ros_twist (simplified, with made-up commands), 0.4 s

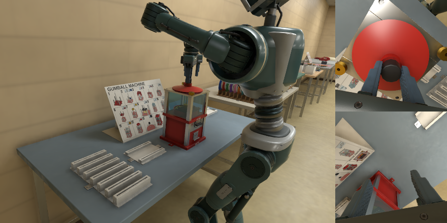R 492 -225 1038, 0 1 -100, -50 -87 -1, 66. L 363 -3 1051, 0 1 -100, -39 92 1, 31. Base. Camera -232 909 1255, 58 -74 -33, -77 -63 6

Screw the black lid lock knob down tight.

right_twist: {linear: {x: 0.000, y: 0.000, z: 0.000}, angular: {x: 0.00, y: 0.00, z: 0.00}}
right_gripper: {position: 0.066}
left_twist: {linear: {x: 0.000, y: 0.000, z: -0.003}, angular: {x: -0.01, y: 0.03, z: -2.20}}
left_gripper: {position: 0.000}
cmd_vel: {linear: {x: 0.000, y: 0.000}, angular: {z: 0.000}}
